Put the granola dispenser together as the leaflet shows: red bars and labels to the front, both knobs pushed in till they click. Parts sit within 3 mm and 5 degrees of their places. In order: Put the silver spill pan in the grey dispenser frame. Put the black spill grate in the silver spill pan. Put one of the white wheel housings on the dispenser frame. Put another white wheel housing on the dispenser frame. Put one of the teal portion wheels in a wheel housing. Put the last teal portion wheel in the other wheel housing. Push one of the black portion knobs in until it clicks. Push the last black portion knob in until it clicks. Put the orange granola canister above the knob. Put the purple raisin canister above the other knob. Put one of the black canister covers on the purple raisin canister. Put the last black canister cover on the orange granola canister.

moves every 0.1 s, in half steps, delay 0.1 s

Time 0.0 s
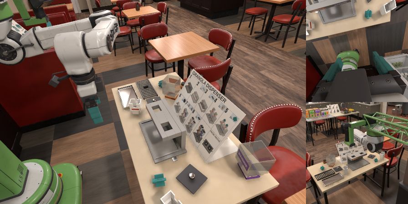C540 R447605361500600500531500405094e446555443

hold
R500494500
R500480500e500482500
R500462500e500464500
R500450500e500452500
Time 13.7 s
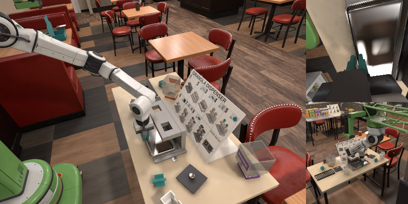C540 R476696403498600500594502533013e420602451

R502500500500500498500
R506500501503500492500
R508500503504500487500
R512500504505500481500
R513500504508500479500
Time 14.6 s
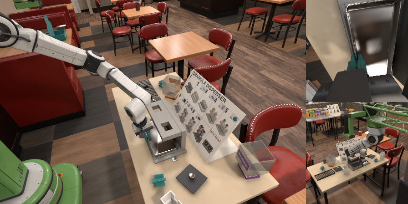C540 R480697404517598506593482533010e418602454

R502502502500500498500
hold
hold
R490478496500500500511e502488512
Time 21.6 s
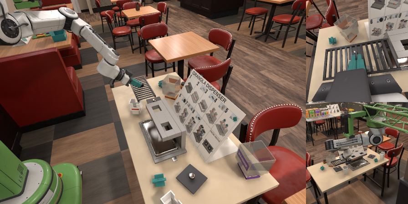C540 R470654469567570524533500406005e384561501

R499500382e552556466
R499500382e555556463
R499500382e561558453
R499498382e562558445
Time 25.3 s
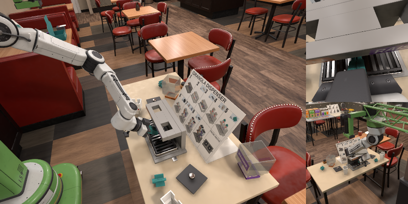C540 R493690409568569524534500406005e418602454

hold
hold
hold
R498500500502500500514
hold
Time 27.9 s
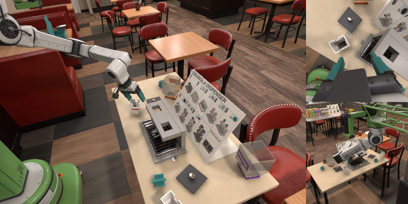C540 R466661447524596517591484462087e386594486

R476544559478474523500e484512497
R483534544485482518500
R486526534488486514500
R490518523492490511500
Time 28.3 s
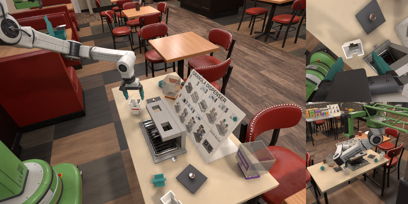C540 R461670460505600504598496483089e382597486

hold
R500502502
hold
hold
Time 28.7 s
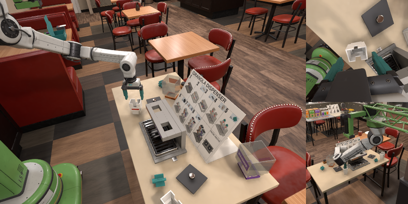C540 R460672463500600500599500487089e382597485

R500524502
R500548502
R500554500
R500542498500500500471
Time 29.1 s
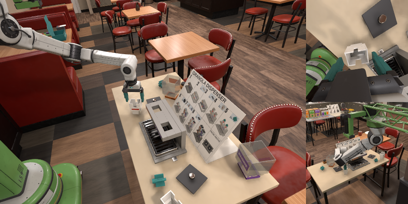C540 R460678463500600500599500487089e382599484

R500526500
R500512500
hold
hold
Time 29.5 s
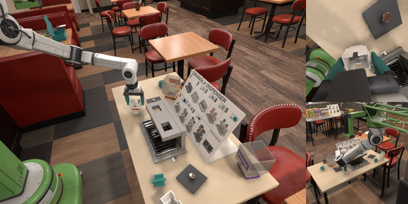C540 R460683463500600500599500487080e383602481

hold
hold
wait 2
R500474498500502500500e500486512
R503446494500506500500e503474519
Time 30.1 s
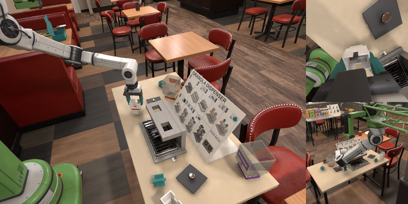C540 R460683463500600500599500487069e383602481

R515422484500514500500e514464523
R527410474500522500500e529460519
R537398462500532500500e546452518
R542390456500538500500e555446513
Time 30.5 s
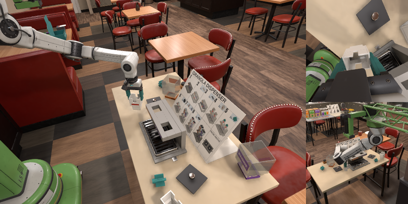C540 R463669460500600500598500478069e385595486

R544388453500540500500e561442508
R547392451500542500500e567440501
R556416442500552500500e579446487
R568444430500562500500e588456468
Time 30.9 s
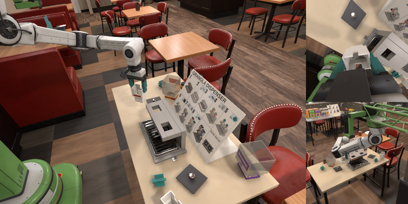C540 R472646451500600501587500452069e398584487

R576472423500568500500e591470452
R573488425500566500500e586474445
R562500435500558500500e569482449
R551506448500546500500e552488454
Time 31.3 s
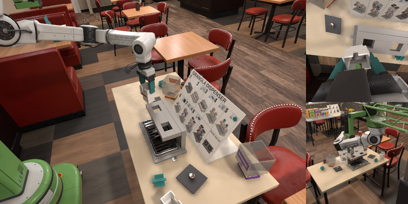C540 R487639436500600500556501417069e416576479

R534518465498530500500e532500467
R519528481498518498500
R507522493
R500508498
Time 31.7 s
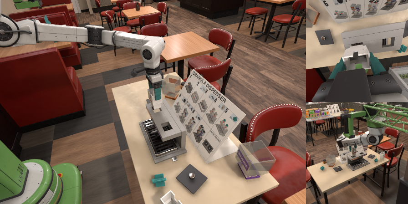C540 R494642428500600500534500406069e424575471

hold
hold
R500498500
hold
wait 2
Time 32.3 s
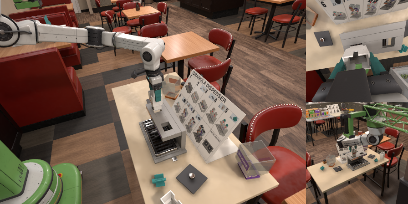C540 R495643428500600500534500406069e424576471

R500498500
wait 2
R500502498
R500506498
R500514498
R500522500
R500530500
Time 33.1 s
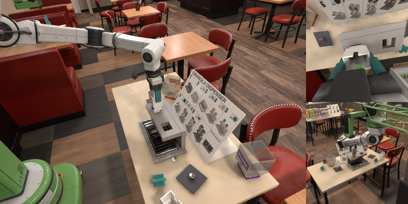C540 R495645427500600500534500406069e424577470

R500536500
R500536500
R498532500500500500500
R498522500
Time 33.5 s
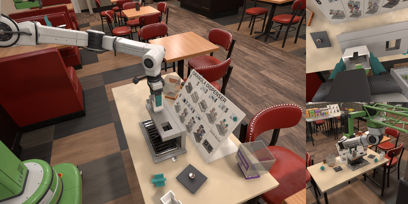C540 R495652428500600500534500406069e424580468

R500514500
hold
hold
hold
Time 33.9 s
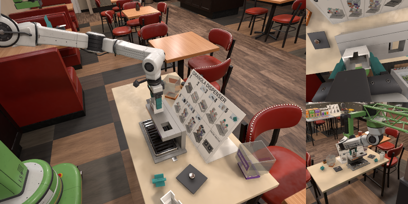C540 R495656428500600500534500406069e424582467

R500500500500500500519
hold
hold
hold
hold
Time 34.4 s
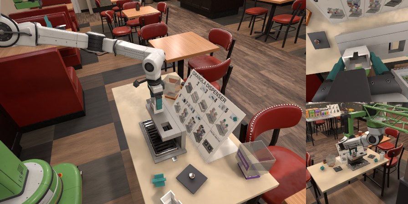C540 R495656428500600500534500406083e424582467

hold
R498488500
R498470500
R500456500e506474511
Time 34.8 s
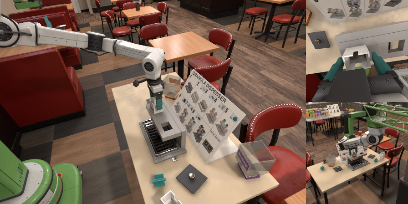C540 R495654427500600500534500406088e424582467

R500452500
R500460500
hold
hold
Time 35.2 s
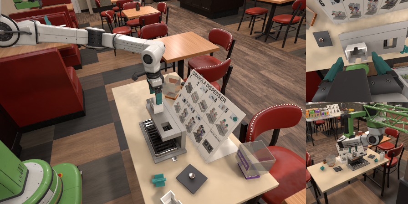C540 R495646428500600500534500406088e424577470

hold
hold
B500499500
B504492500
B512480500
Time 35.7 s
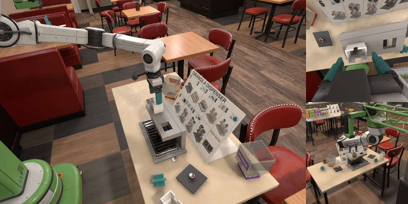C540 R495646427500600500534500406088e424577470

B519468500
B523460500
B525455500
B525455500
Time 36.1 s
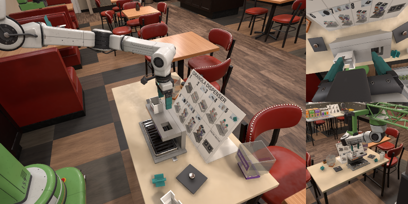C540 R508646416500600500534500406088e435577460

B523461500
B517470500
B509483500
hold
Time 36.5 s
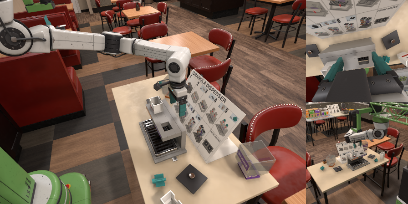C540 R521646404500600500534500406088e449577447

hold
hold
hold
hold
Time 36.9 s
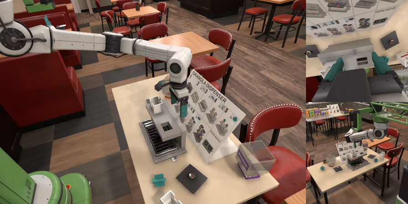C540 R521646403500600500534500406088e451577446

R499498496 B500500500
R496498477500498500500
R492498452500496500500
R488498429500492500500
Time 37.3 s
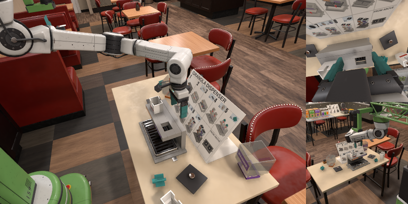C540 R521646400500600500534500406088e451577445

R486498413500490500500
R484502400500490500500e530506456
R483508394500490500500e531508448
R482514391500490500500e530512442
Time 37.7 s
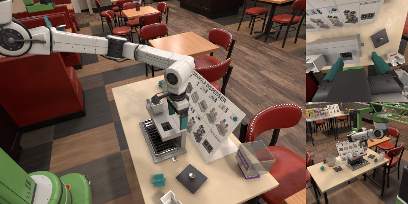C540 R518646382500600500541500409088e455579438

R482518391500490500500e529516436
R482524391500490500500e528518432
R483528394500490500500e524520429
R483534396500490500500e520520426
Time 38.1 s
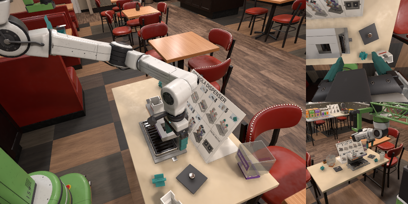C540 R514650359500600501547500412088e462582425

R483536398498490500500e517520422
R482540400498490500500e514520419
R484544402500490500500e508520416
R484548404500492500500e506518414
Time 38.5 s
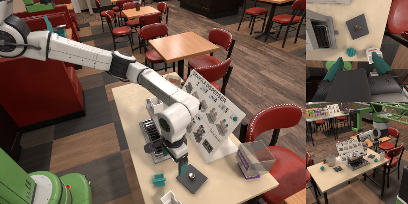C540 R510658338500600500554500416088e465586409

R485548410500492498500
R489544423498492498500
R490536438498494500500
R492530452500496500500
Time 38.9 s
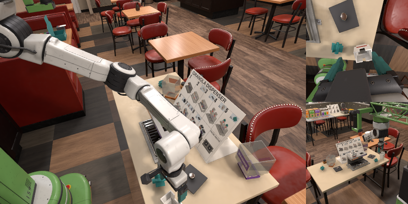C540 R507668321500600500559500419088e466590391

R494522464
R497512479500498498500
hold
hold
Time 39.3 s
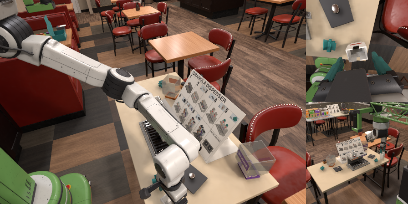C540 R506672314500600501560501420088e465591382

hold
R500524500498500500500
R500548500
R498554502
R498540500500500500471
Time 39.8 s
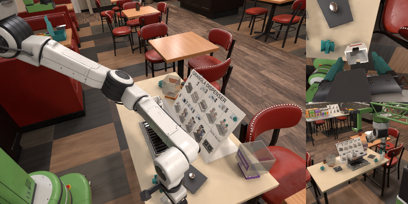C540 R506677315500600500560500420088e463593381

R500524500
R500512500
hold
hold
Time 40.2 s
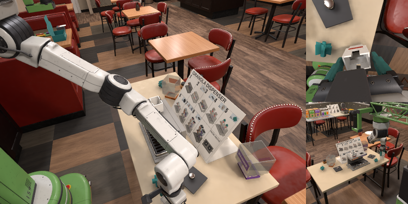C540 R506683314500600500560500420088e462595378

hold
hold
hold
hold
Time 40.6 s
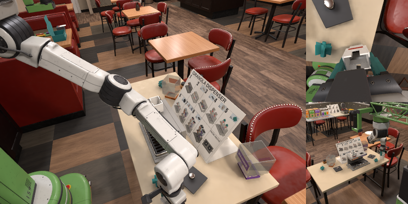C540 R506683315500600500560500420069e462595378

hold
R500476502500502500500e508488515
R499452506500508500500e515480529
R501440520500526500500
R500444535500544502500
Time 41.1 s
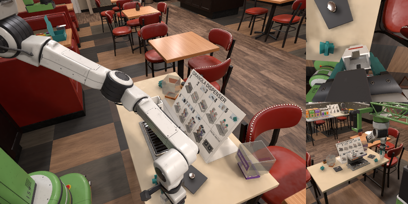C540 R506677316500600500557500418069e463593381

R500448549500558502500
R499452555500566500500
R499454557500570500500e509474566
R499454557500570500500e510470562
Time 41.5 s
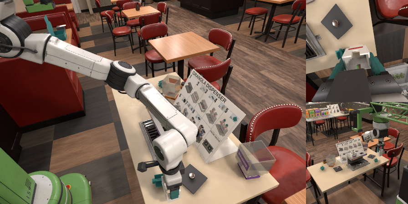C540 R506667326500600499517499401069e465590394

R499454557500570500500e506472562
R499456557502572500500e505470558
R501458557502572500500e503468555
R501458557500570500500e501468555
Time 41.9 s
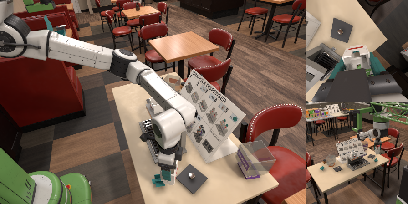C540 R506657337501600500466500406069e467584407

R499458557500570502500
R499458557500572500500
R499458557502572500500
R499460557502570500500e494464550
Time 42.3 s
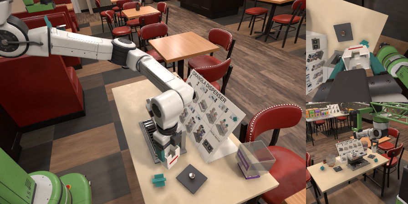C540 R506649349500600499424500435069e466578419

R501460557500570500500e492462549
R501462557500570500500e487464551
R499464557500572500500e486466548
R499466557502572500500e484468546
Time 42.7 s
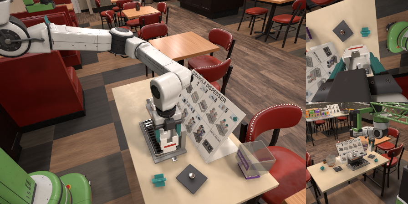C540 R506641361500600500402500479069e464570430

R498476559500570500500e483474542
R499488557500570500500e479480541
R499498557500572500500e477486539
R499500557500572500500e478490535
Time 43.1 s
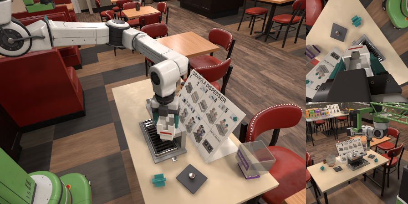C540 R506637373500600500405500530069e460565439

R500502559500570500500e476488536
R501502557500570500500e476486535
R499504555502568500500
R500504551500562500500
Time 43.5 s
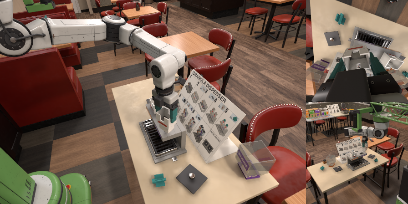C540 R506638385500600500432500573069e456562447

R499508542500554500500
R498512534500542500500
R498522522500528500500
R500528514500518500500
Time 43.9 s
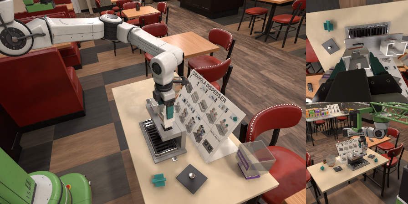C540 R506640393500600500461500592069e451562452

R501522506
hold
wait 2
R498502500
R496508497
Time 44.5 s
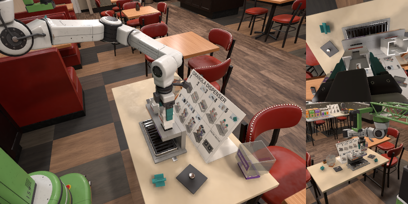C540 R506644394500600500466500594069e451564452

R496516497e503504496
R498522500e503506496
R500528500
R500534500
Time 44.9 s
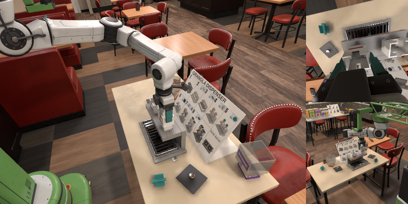C540 R506647394500600500466500594069e451565451

R500534500
R500532500
R500522500
R498514498
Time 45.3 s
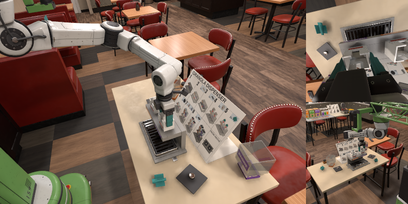C540 R506654394500600500466500594069e451569450

R500506500
hold
hold
R500500500500500500519
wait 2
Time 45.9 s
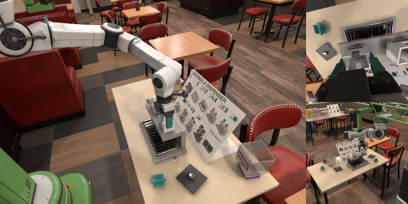C540 R506656394500600500466500594069e451570449

hold
hold
R498500500
hold
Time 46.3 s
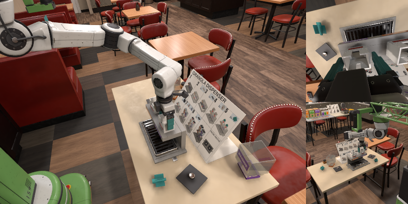C540 R506656394500600500466500594088e451570449

hold
R500486500
R500462498
R496446485500488500500
R490446462500470500500e515470494
